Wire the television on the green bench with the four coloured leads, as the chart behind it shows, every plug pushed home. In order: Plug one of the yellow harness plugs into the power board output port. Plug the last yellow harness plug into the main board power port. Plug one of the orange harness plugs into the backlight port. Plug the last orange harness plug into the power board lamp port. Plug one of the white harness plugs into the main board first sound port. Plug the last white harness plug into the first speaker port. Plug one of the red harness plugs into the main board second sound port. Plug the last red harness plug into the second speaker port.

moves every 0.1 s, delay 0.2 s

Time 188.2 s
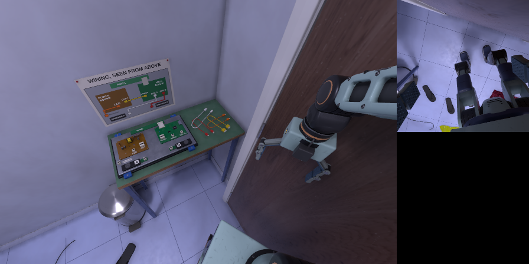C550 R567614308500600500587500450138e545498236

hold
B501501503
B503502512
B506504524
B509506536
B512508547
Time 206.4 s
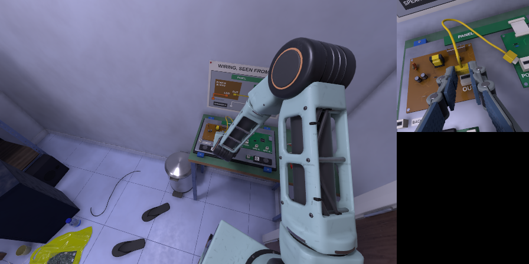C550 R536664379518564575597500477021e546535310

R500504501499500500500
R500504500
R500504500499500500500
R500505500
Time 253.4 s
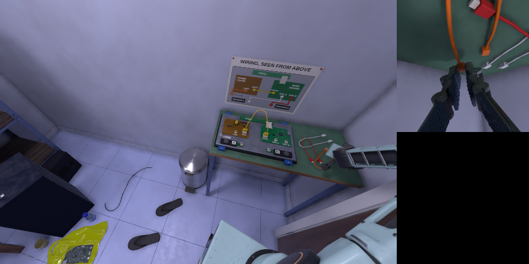C550 R676671358558565549427513567011e617553277

R493476500486482490500
R493477500485481489500
R493477500485480489500
R493477500486480488500
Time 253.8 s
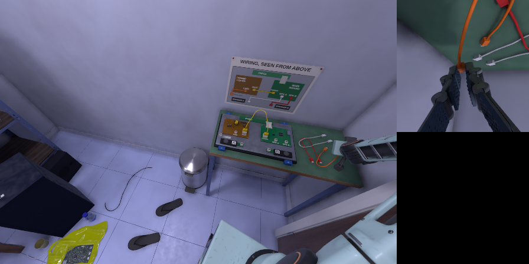C550 R674661358554567551416536541011e610542279

R492478500486480489500
R492478500486480489500
R492477500486479488500
R493477500487479488500
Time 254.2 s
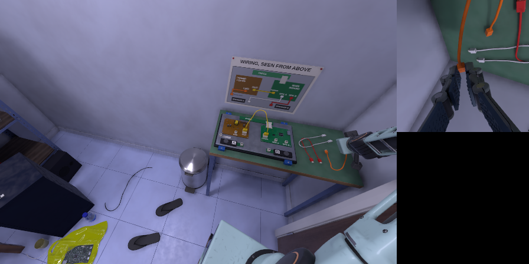C550 R670650358550569552418556505011e603533278

R493477501488479488500
R491478500488479488500
R489480500488479488500
R486482500488479488500
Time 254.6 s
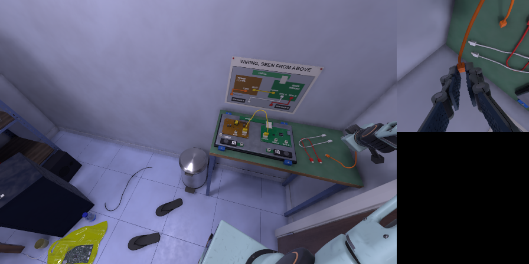C550 R667640358546570554434568468011e597526275

R483484500488478488500
R480487500488478488500
R478490500489479487500
R474493500490479487500
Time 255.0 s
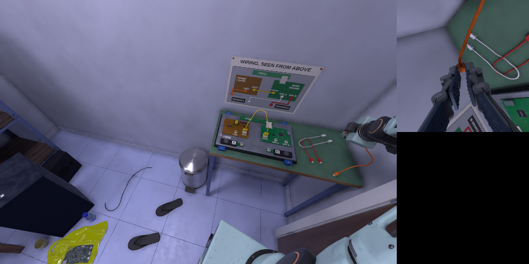C550 R660632358542572556463569438011e593520271

R472494499490478487500
R470495499490478487500
R469496500490479488500
R469497499490478487500
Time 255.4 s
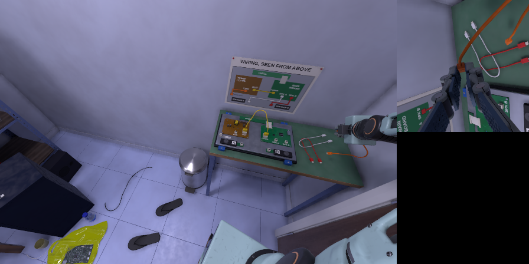C550 R649629357538573557501562421011e587514268

R469496499491477487500
R469496499491478487500e481491498
R470497499491479487500e479492501
R469497500492478487500
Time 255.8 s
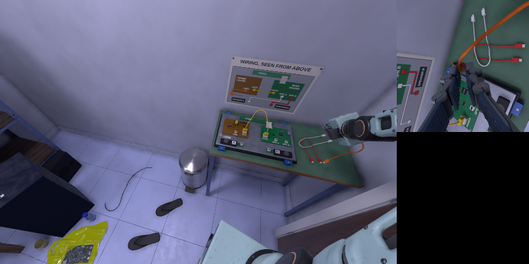C550 R635627357533574559539546420011e579510267

R470496499492478487500
R469497499493478487500
R468498500494478487500
R465497502494479488500
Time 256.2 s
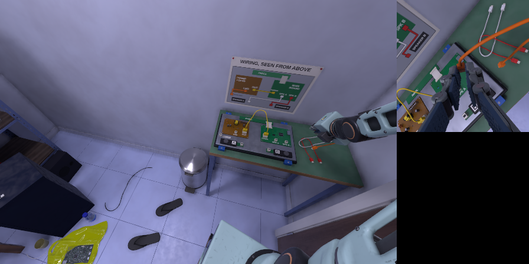C550 R622625357528575560572525435011e571506266

R461498503495481490500
R457499505496483492500
R455500508497483494500
R451500510498484496500
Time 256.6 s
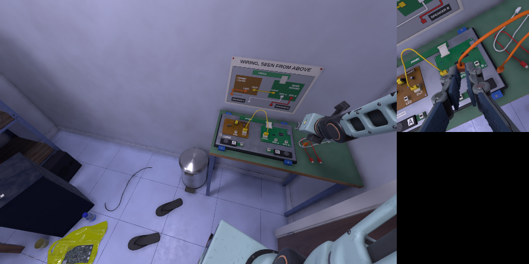C550 R606624357523575562591506459011e563504265

R448501512499486498500
R445502514499487499500
R444503515500487500500
R443503516500488500500
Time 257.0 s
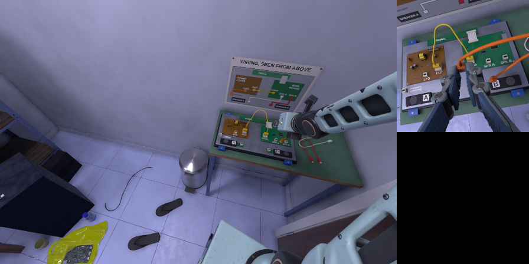C550 R583624362512576564598500481011e556503264

R444504516501488500500
R449508515501489501500e484505516
R454514514501491501500e484508521
R461522513500493500500e484511526
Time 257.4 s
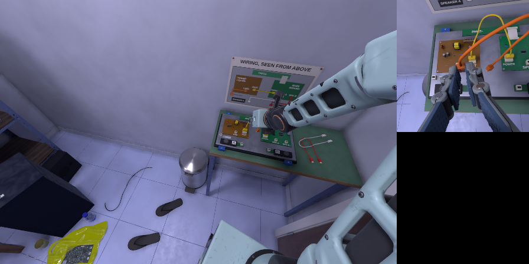C550 R559626369501576565600499499011e550503268

R469527511500495500500e482514530
R474532511e477518533
R480535511500502500500
R484537511500507500500
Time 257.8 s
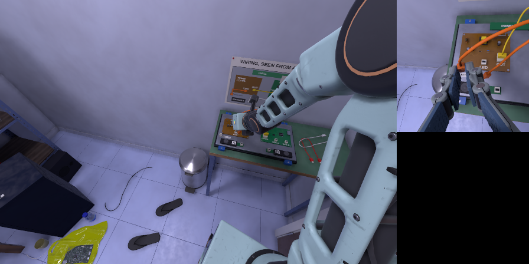C550 R542636374494576565600500509011e543508279

R487538511500510500500
R490535510500512500500
R491531509500513500500
R492523509500513499500
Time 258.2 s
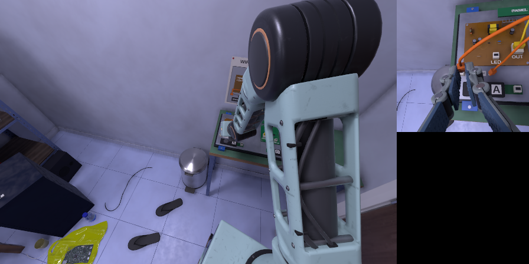C550 R535653379501576565600500498011e528519293

R492518509500512499500
R493513506501509500500
R496509503501506500500
R499506502501504500500
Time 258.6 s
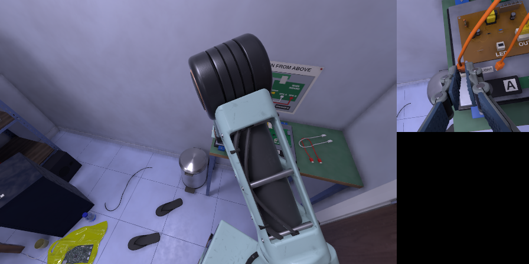C550 R531662383512576564598500481011e512530298

R500505501
hold
hold
hold
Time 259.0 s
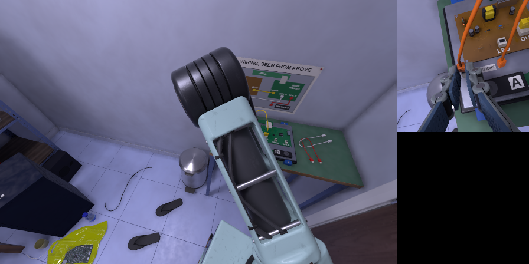C550 R530665384516575564597500476011e505535299

hold
R500501500
R500503500499500499500
R499505501
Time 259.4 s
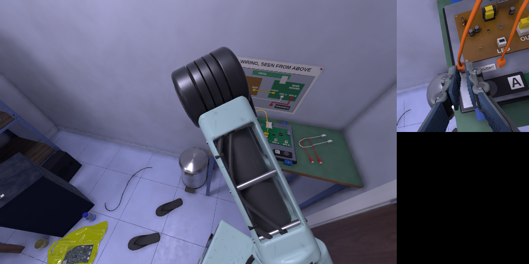C550 R530665384515575564597500476011e506535299

R499505501
R500505500
R500505499
R500505499
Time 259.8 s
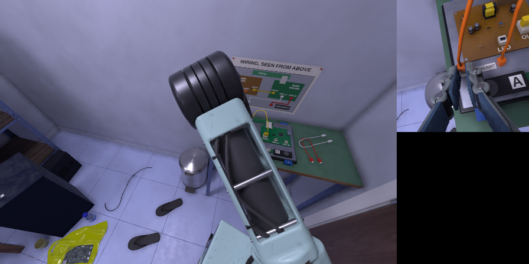C550 R530667384516576564597499476011e504537299

R500507499
R500509498
R500511498e497507503
R500501501499500500500e501500500
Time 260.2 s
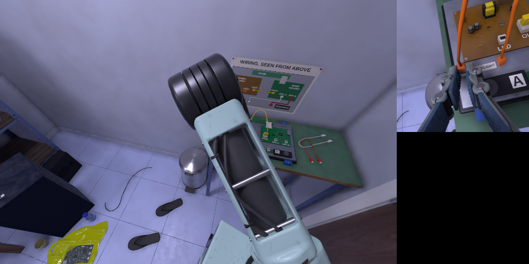C550 R530668384516574565597500476011e504538301

hold
hold
hold
hold
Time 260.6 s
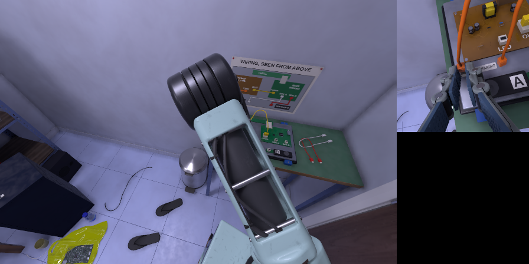C550 R530668384516575565597500476011e504538300

hold
R500506498499500500500
R501510497
R500510497
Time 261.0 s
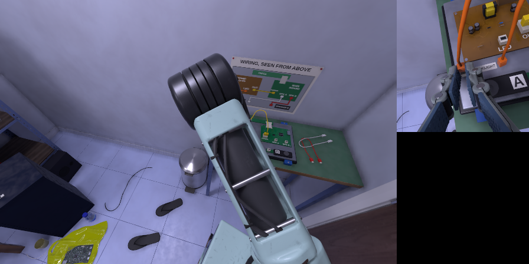C550 R530668384516574565597500476011e504538300

hold
R500508497
hold
hold
